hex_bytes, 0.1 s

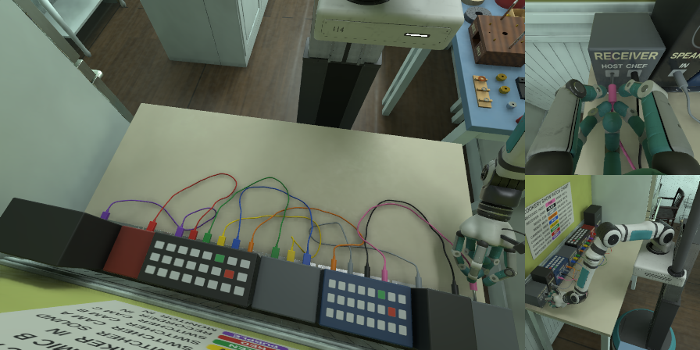R 484 676 20, -19 55 -82, -48 67 56, 23, tips 0 -28 146, 27 -9 147, 6 7 144, 12 -17 93, -8 -3 144. Base. Camera 735, -6 91 41, 100 7 0

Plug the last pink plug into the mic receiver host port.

8087FB810800800800F2E800800800800800800800800800800800800800800800800800800
